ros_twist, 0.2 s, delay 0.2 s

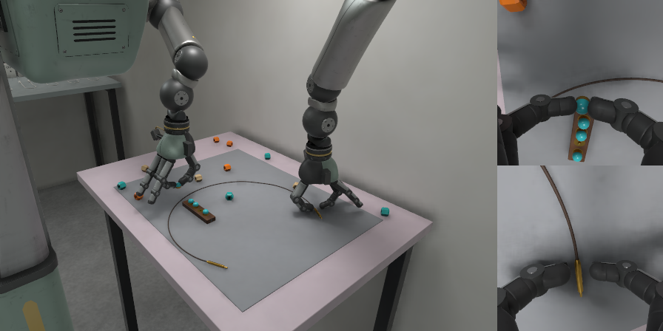R 500 -209 4, 6 -4 -100, 87 -48 7, 15, tips 0 -17 129, 23 102 129, 0 15 130, -23 102 129. L 259 50 43, -8 0 -100, 100 6 -8, 8, tips 0 16 129, 23 -89 140, 0 -10 130, -23 -85 143. Base. Camera -137 -668 487, 60 67 -43, 75 -66 2

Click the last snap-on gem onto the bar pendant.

right_twist: {linear: {x: 0.000, y: 0.000, z: 0.000}, angular: {x: 0.00, y: 0.00, z: 0.00}}
right_gripper: {position: 0.015}
right_thumb: {thumb_x: 0.000, thumb_y: 0.000, thumb_z: 0.000}
right_index: {index_x: 0.000, index_y: 0.000, index_z: 0.000}
right_middle: {middle_x: 0.000, middle_y: 0.000, middle_z: 0.000}
right_ring: {ring_x: 0.000, ring_y: 0.000, ring_z: 0.000}
left_twist: {linear: {x: 0.018, y: -0.140, z: -0.035}, angular: {x: 0.00, y: 0.00, z: 0.00}}
left_gripper: {position: 0.000}
left_thumb: {thumb_x: 0.000, thumb_y: 0.000, thumb_z: 0.000}
left_index: {index_x: 0.000, index_y: 0.000, index_z: 0.000}
left_middle: {middle_x: 0.000, middle_y: 0.000, middle_z: 0.000}
left_ring: {ring_x: 0.000, ring_y: 0.000, ring_z: 0.000}
cmd_vel: {linear: {x: 0.000, y: 0.000}, angular: {z: 0.00}}
